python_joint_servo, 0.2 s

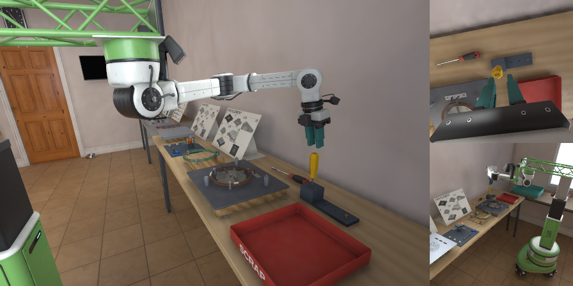R joints -29 92 88 81 -86 -85 127, 890 -139 240, 17 -4 -98, 0 -100 4, 26. Torso joints 455. Base. Camera 281 -658 479, 37 88 -29, 91 -40 -5
arm.servo_j([-0.509, 1.610, 1.530, 1.422, -1.493, -1.477, 2.221])
arm.gripper.move(0.026)
torso.move(0.455)
base.move(0.000, 0.000, 0.000)

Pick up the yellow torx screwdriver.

arm.servo_j([-0.447, 1.586, 1.548, 1.256, -1.554, -1.560, 2.337])
arm.gripper.move(0.048)
